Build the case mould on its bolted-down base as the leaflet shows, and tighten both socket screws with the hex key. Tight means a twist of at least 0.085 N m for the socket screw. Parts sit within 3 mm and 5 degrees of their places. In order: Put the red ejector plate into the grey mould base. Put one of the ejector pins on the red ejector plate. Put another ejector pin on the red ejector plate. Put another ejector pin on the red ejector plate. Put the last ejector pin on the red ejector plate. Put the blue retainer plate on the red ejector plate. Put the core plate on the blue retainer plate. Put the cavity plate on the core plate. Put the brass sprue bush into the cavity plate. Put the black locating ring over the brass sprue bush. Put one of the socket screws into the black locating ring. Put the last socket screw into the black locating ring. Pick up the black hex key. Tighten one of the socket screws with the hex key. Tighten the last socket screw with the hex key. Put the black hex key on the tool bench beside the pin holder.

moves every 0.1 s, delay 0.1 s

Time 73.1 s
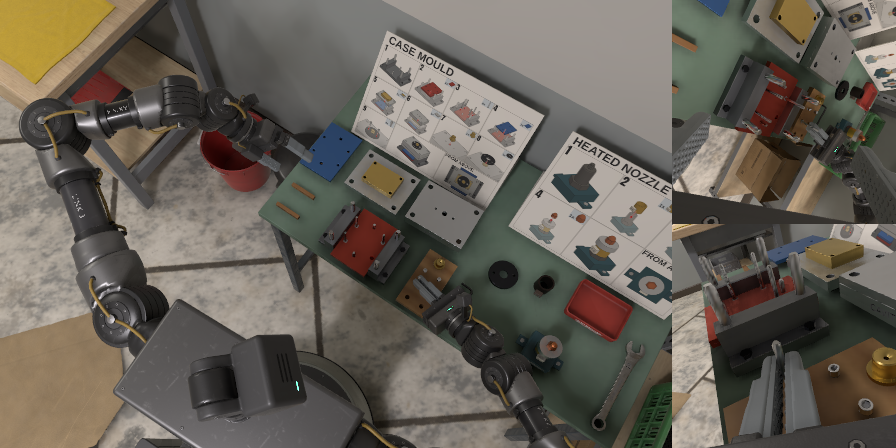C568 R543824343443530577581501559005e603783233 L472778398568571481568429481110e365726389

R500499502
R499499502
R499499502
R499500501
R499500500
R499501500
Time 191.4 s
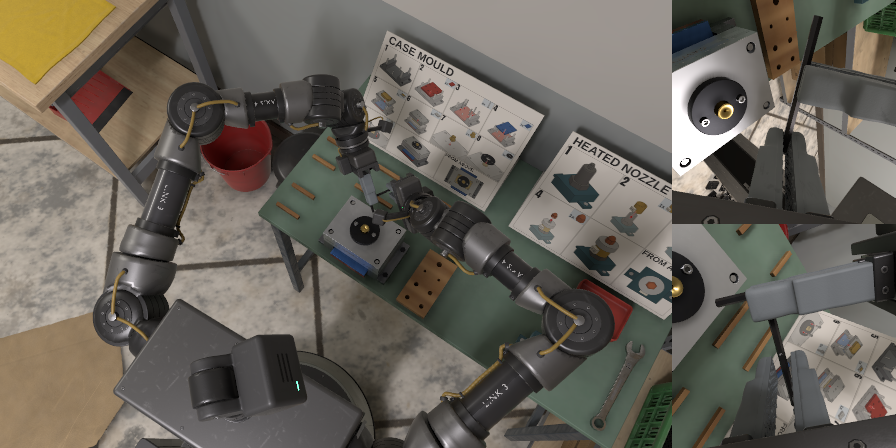C568 R526780382470571564470429564013e590718294 L516781375529571436529429435004e433719393

R500499500500500500497
hold
hold
L500500500500500500519
hold
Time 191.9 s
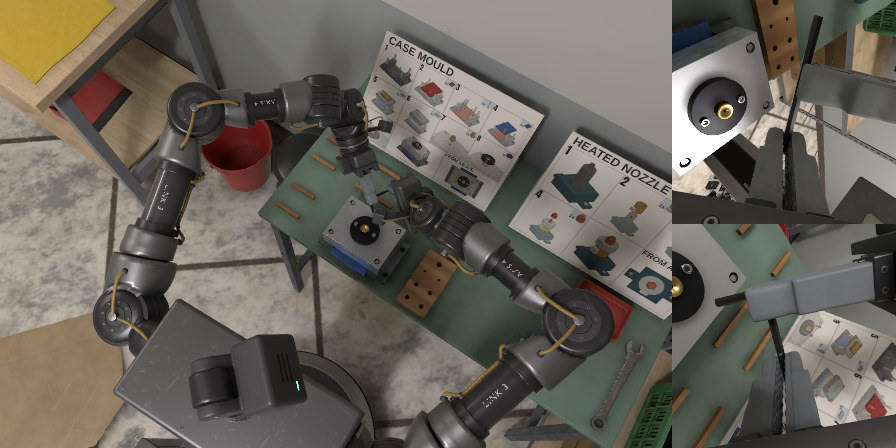C568 R526780382470571564470429564005e590717294 L516781375529571436529429435004e433719393

R499500500
hold
L499499500
L498496503
L496492507
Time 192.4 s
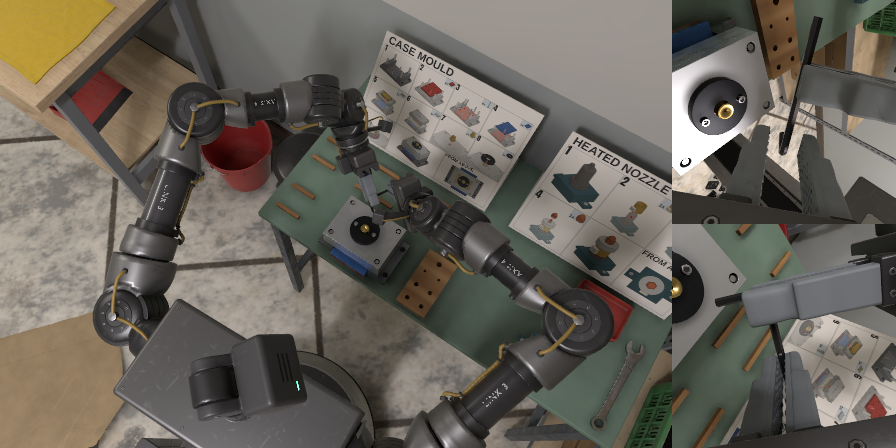C568 R526780382470571564470429564005e590717294 L516781375529571436529429435023e433719393

L490486514500497500500
R501500499500501500500 L482482519500492500536
R502501498499503501500 L471484521500484500500
R503503496498507502500e500495498 L462488519500476500500
R507508491496513504500e501498498 L457491519500472500500
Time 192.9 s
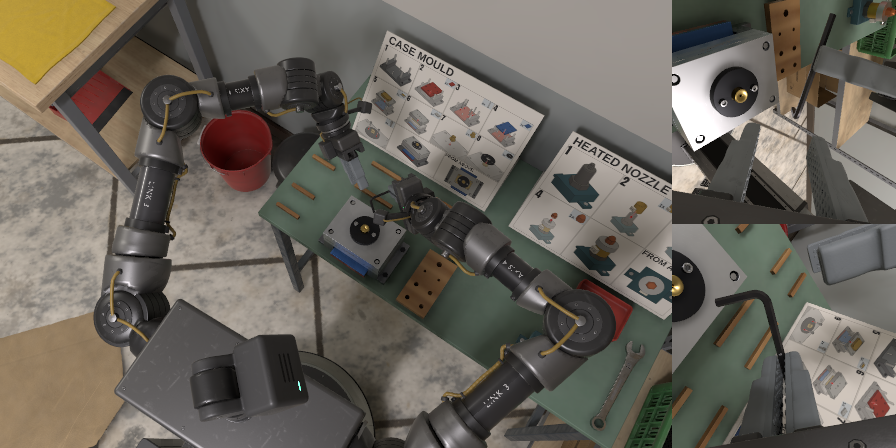C568 R527780382471571564473429565005e590717294 L507774384539571441540430441045e422716395

R512511487495519506500e502499497 L456492518500471500500
R517515483494523508500 L457493518500471500500
R519516481493526508500 L459493518500472500500
R519517480493527508500 L463494516500476500500
R518517481493527509500 L467495514500479500500
